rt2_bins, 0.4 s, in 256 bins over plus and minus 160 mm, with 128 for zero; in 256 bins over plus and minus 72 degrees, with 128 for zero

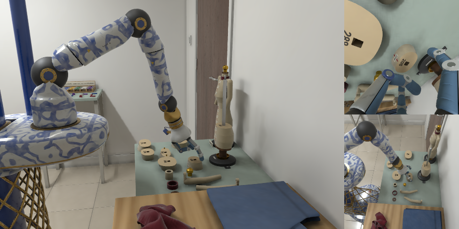R 550 121 51, 36 4 -93, 93 9 36, 94, tips 0 27 99, 60 35 147, -60 34 147. Base. Camera 331 -967 533, 13 96 -26, 99 -14 -2

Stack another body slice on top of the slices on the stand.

0 128 127 121 127 128 129 84 128 129 129 128 128 128 128 128 128 128 128 128
